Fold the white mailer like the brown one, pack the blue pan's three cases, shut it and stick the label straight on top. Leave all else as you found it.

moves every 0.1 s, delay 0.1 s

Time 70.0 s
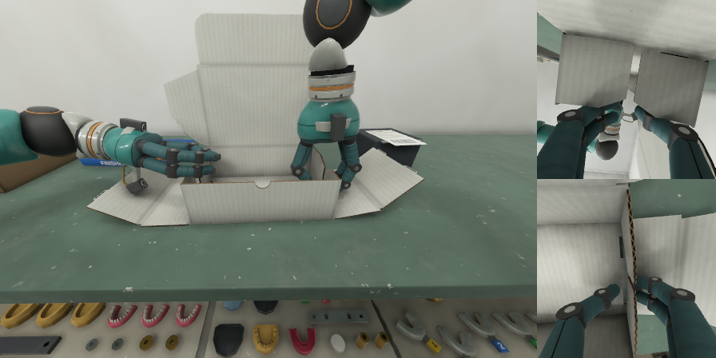C530 R525542318510599504599490505019t500482645i512518646m488518646e575446284 L476531320598521504493513599021t500520646i512481647m488482647e386508252 E500530

R500476501t500499500 Lt500502500
R499465501
R500464501 Li500502500
R500472500
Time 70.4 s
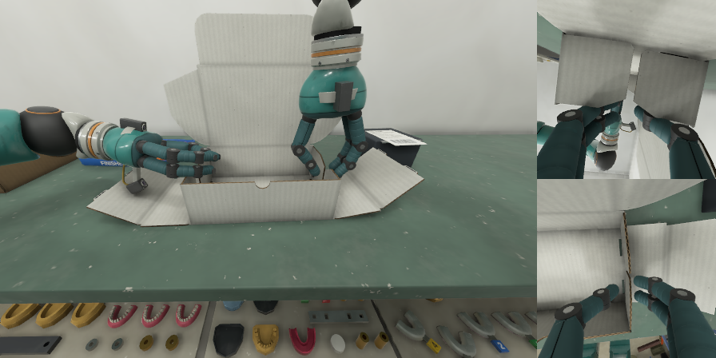C530 R525529318510599505599490505020t500481645i512518646m488518646e577439281 L476531320598521504493513599020t500519645i512481647m488482647e386508252 E500530

R500485500
R500495501
R500499501
Li500502500
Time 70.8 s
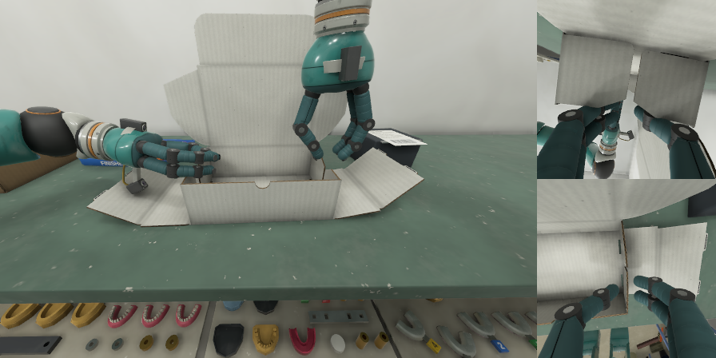C530 R525525318510599505599490505020t500481645i512518646m488518646e578437280 L476531320598521504493514599020t500519645i512482647m488482647e386508252 E500530

hold
Lt500503501
Li500503499
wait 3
Lt500502501
R500501502
hold
hold
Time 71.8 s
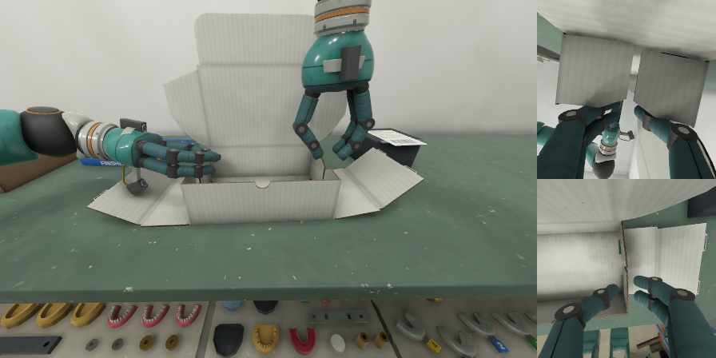C530 R525525318510599504599490505020t500481645i512518646m488518646e578437280 L476531320598521504493514599019t500519646i512483647m488482647e386508252 E500530

R499501501
Li500501500
R503501502500500502500
R521502503499499511500
R540503505499499522500 Li500501499
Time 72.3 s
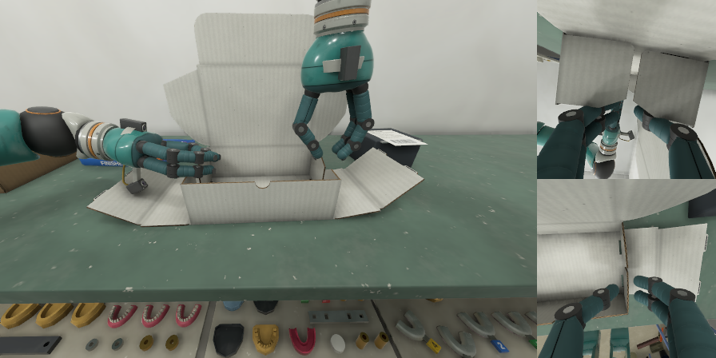C530 R526525318507600504600493505020t500481645i512518646m488518646e584438279 L476531320598521504493514599019t500519646i512482647m488482647e386508252 E500530

R551503507498499528500 Lt500503500
R552503507498499529500
R549503507499499528500e557527463
R549504507499499528500e545528466 Li500501500
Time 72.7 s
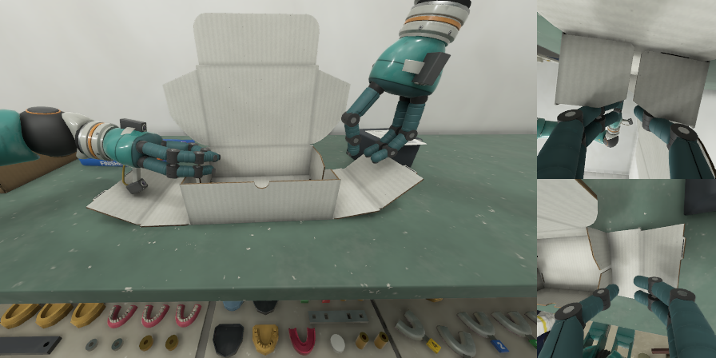C530 R546526321468595502595532506020t500481645i512518646m488518646e614449264 L475531320598521504493514599019t500519645i512482646m488482647e386508252 E500530

R549504507499498528500
R547510506499498526500
R532527505500499519500
R511542503500499512500t500498500i500503500m500502500
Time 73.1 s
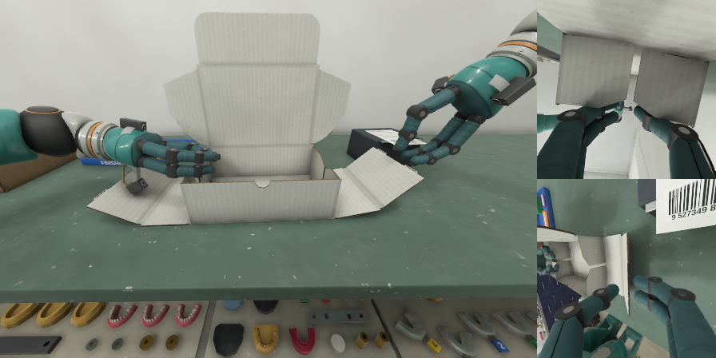C530 R566528323434575500575566507020t500481645i512518646m488518646e624463255 L475531320598521504493514599019t500519645i512482646m488482647e386508252 E500530

R482529500500498516500
R462505499501498522500t500496500i500505500m500504500 Li500501501
R465494500503499519500t500496500m500504500
R476493500506500511500t500495500i500504500m500504500
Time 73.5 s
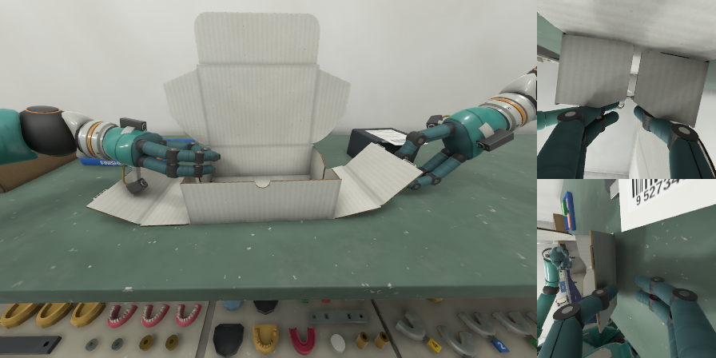C530 R557536323417555499555583510025t500479645i512521646m488520647e623476257 L476531320598521504493514599020t500519645i512482647m488482647e386508252 E500530

R483491501507500505500t500493500i500504500m500505500 Lt500503501
R483489501507500502500t500493500i500504500m500504500e502494499 Li500502499
R480487501506500501500t500491500i500505500m500505500
R476487501506500500500t500491500i500504500m500505500 Lt500503501i500503499
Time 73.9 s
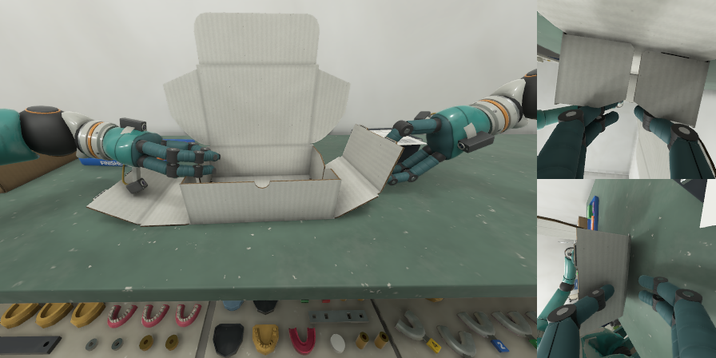C530 R549532323413549504549585518036t500473645i512526646m488525647e624474256 L476531320598521504493514599020t500519645i512481647m488482647e386508252 E500530

R473489501506500500500t500490500i500505500m500506500
R471493499505500500500t500491501i500505500m500505500
R474501493505501497500t500491501i500506500m500505500
R477506487505502492500t500491500i500506500m500506500
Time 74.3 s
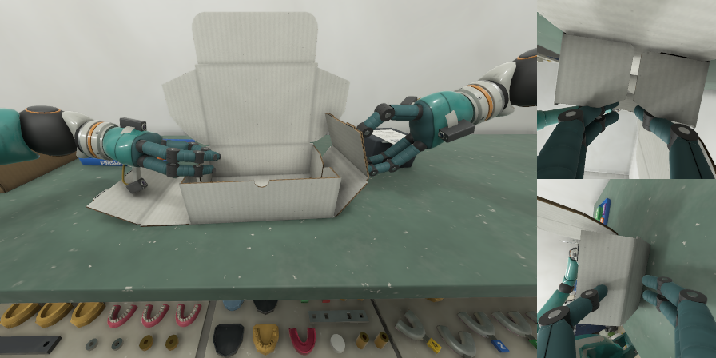C530 R538528323413549509549583525051t500463645i512531646m488531647e623473257 L476531320598521504493514599020t500519646i512482647m488482647e386508252 E500530

R477505488505504486500t500493500i500505500
R476502494505506481500t500495500i500505500m500505500 Li500502499
R479501498504506480500
R483502500503506481500t500500501e469448522
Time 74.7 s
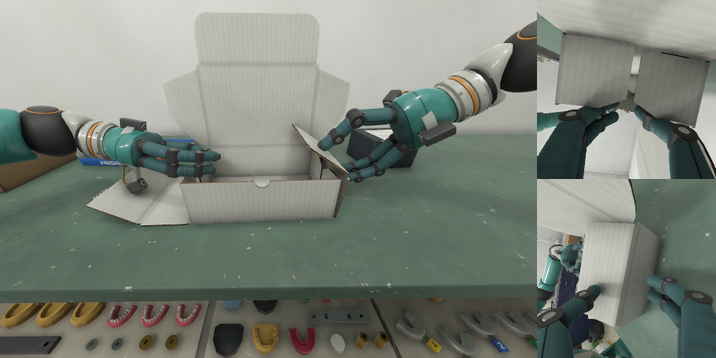C530 R528530319427566518568568527065t500455645i512537646m488537647e618457262 L476531320598521504493514599020t500519646i512483646m488482647e386508252 E500530

R486503501503506483500t500502500e465452520
R492502501502504489500t500503500e474468513 Li500501500
Rt500503500 Lt500502500
R501502502t500503500
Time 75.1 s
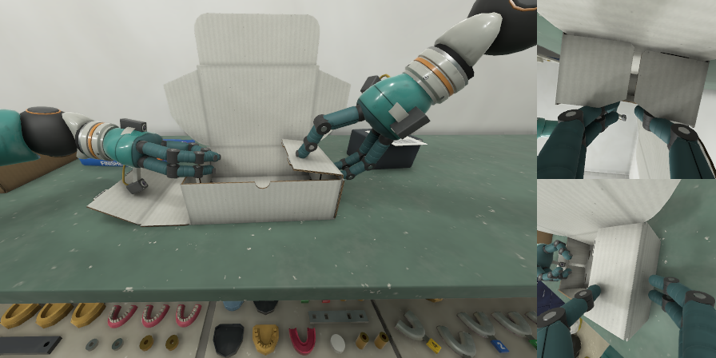C530 R524530318442577525581553524065t500456645i512538646m488538647e608444267 L476531320598521504493514599020t500519646i512483646m488482647e386508252 E500530

Rt500504500
Rt500505500 Li500501500
Rt500505500
R498502502501502497500t500505500 Lt500503501i500501500
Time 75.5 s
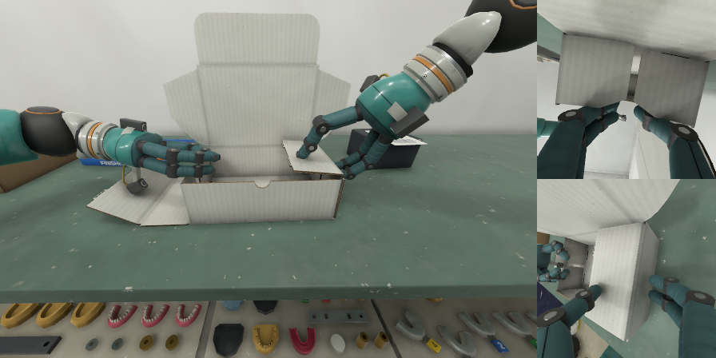C530 R524530318442578525581553524063t500458646i512538646m488538647e608444267 L476531320598521504493514599019t500519645i512483646m488482647e386508252 E500530

R496504502502504492500t500505500 Li500501500
R495503501502505488500e449454512 Li500501500
R496503502502505486500t500504499e452463509 Li500501500
R496504502502505486500t500502500i500498500m500497500 Li500501500
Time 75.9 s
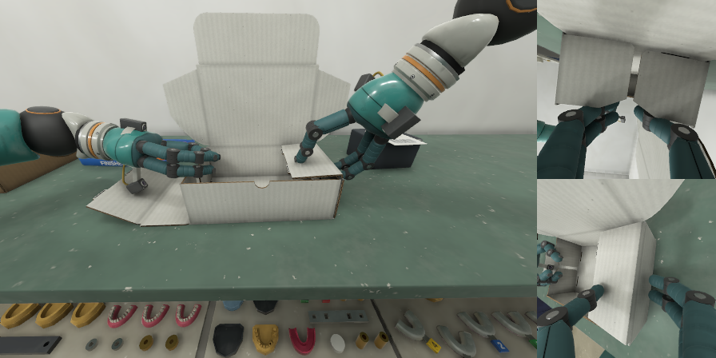C530 R523532318453583530588542521060t500461646i512538646m488538647e592429271 L476531320598521504493514599020t500519645i512482647m488482647e386508252 E500530

R496506502503507484500t500499500i500495500m500495500e482502509 Li500501500
R494507503505509481500e479508513
R496509503505508483500i500495500m500495500 Li500501500
R499512502505505489500i500495500m500495500
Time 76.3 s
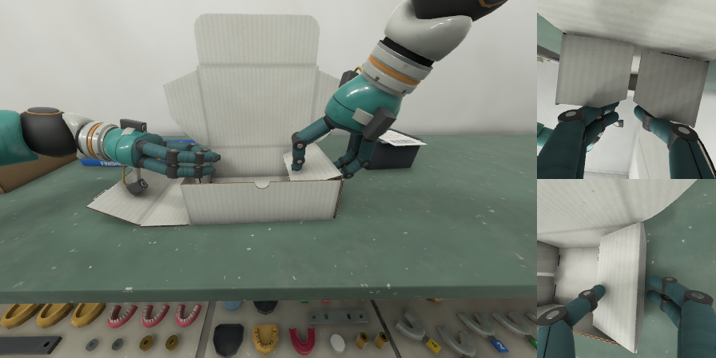C530 R521534319478590538597518514056t500462645i512534646m488534647e582430276 L476531320598521504493514599020t500519645i512482647m488482647e386508252 E500530

R502512502505503494500i500495500m500495500
R504512501504502496500i500495500m500495500
R504510501504502497500i500495500m500495500 L500506502i500501500
R503508501504502497500i500495500m500495500 L499504501t500503501
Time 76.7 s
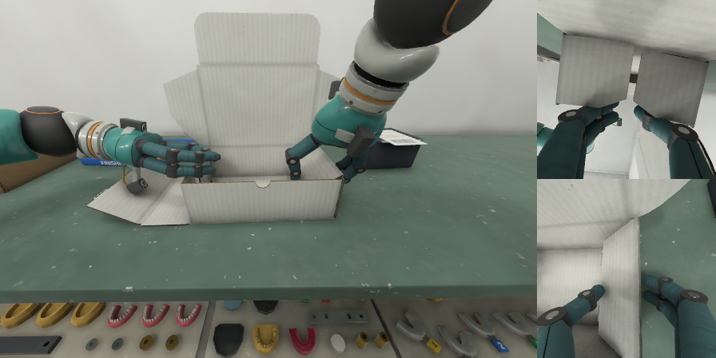C530 R523538320489588545599508510051t500461645i512529647m488529647e580434279 L476531320598521504493514599020t500519645i512482647m488482647e386508252 E500530

R503507501504502497500i500495500m500495500 L499504501
R503505501504502497500i500495500m500495500 L499503501
R503504501504503496500i500495500m500495500
R502503501504503494500i500495500m500495500 L499503501i500501499
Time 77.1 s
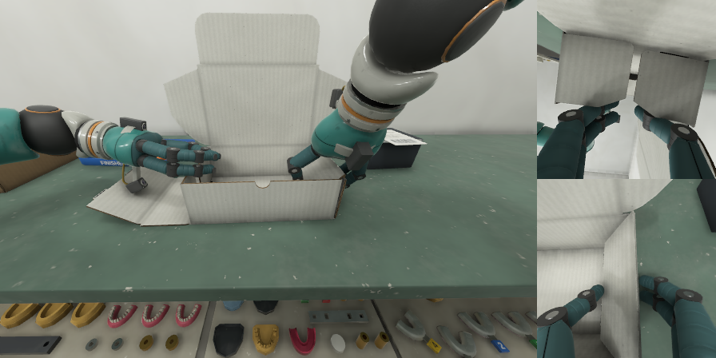C530 R524540320494586551600503507046t500460645i512523646m488523647e578437280 L476531320598521504493514599021t500520646i512482647m488482647e386508252 E500530

R501503501504503494500i500495500m500495500
R501503501504503495500i500495500m500495500 Lt500501500
R502503501504503496500i500495500m500495500
R501502500504503497500i500495500m500495500
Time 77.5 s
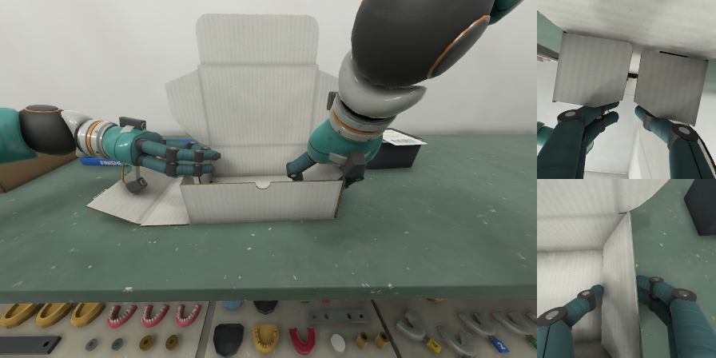C530 R525541320503583556600495503041t500460645i512518646m488518647e573438281 L475531320598521504493514599021t500520646i512482646m488482647e386508252 E500530

R500502500504502498500i500495500m500495500
R501502501i500495500m500495500e496501501 Lt500500499i500501500
R502502501501499501500i500495500m500495500e499500500
R501502501501499501500i500495500m500494500e502501500
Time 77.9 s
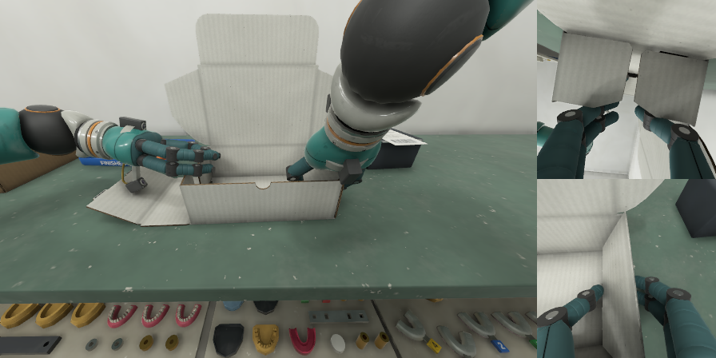C530 R525541320505580560600493500036t500460645i512513647m488513647e572438282 L475531320598521504493514599020t500520645i512482646m488482647e386508252 E500530

R501502500501500501500t500504500i500498499m500497499
R500501500502500501500t500514498i500493496m500492496
R500502500t500523495i500487493m500486493 Lt500500501
Rt500525494i500485493m500484492
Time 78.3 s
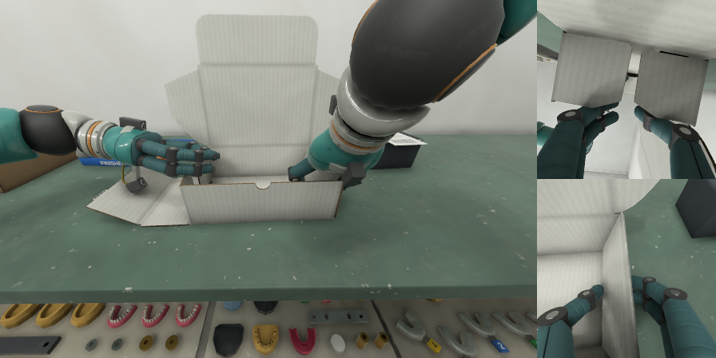C530 R526542320504578562600495501029t500463645i512510646m488510646e573440282 L475531320598521504493514599020t500519645i512482646m488482647e386508252 E500530

Rt500523494i500483493m500482492
Rt500521494i500483493m500481492 Li500501501
Ri500483493
Ri500485494
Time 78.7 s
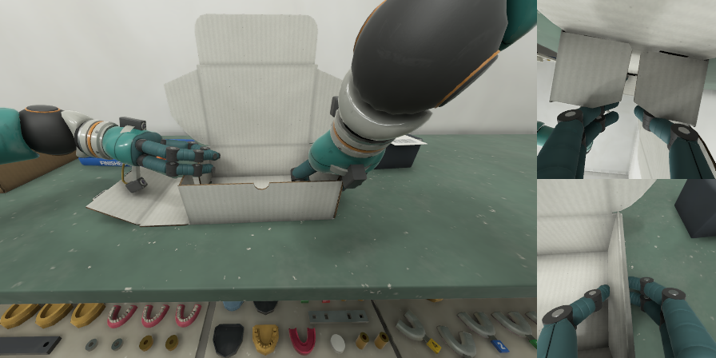C530 R526542320504578562600494501018t500471644i512505644m488505645e573440282 L475531320598521504493514599020t500519646i512482647m488482647e386508252 E500530

Rt500519494m500485493
L500503500
R499500501 L501494497505502504500i500502499
R500500501 L503481494512505510500
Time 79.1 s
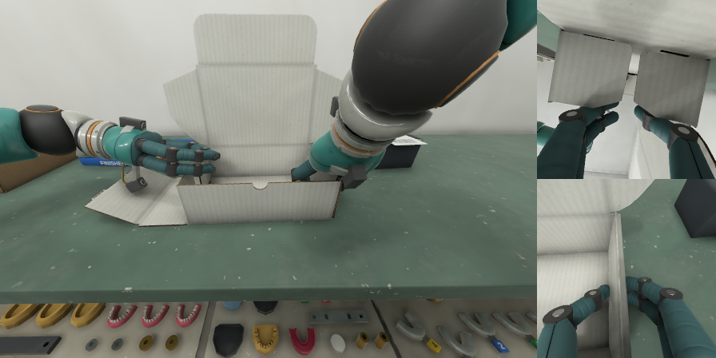C530 R526542320504578562600494501016t500471644i512504644m488504645e573440282 L475531320598521504493513599020t500519646i512482647m488482647e385507252 E500530

R502499500t500521493i500486494m500485494 L505476491518507514500i500501499
R504500500 L506483489521509517500i500499500
R503501500 L507490489522509518500
L510492491524509518500
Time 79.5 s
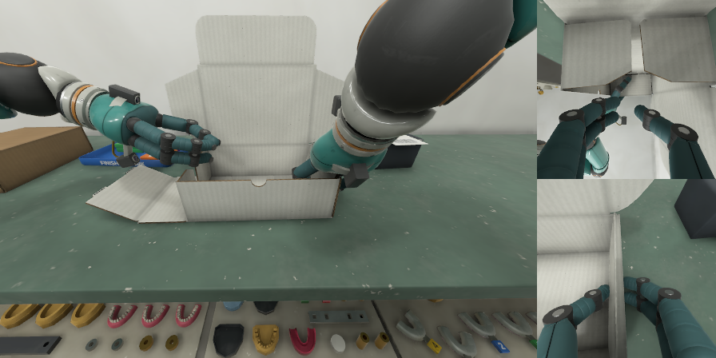C530 R527542320504578562600494501014t500471644i512502644m488501645e574440282 L477523316591541502505485599020t500519646i512483647m488482647e381494255 E500530

L516493497525509516500
L524494504526509513500
Rt500522493i500489495m500488494 L530495508527510511500
L531496509528510511500
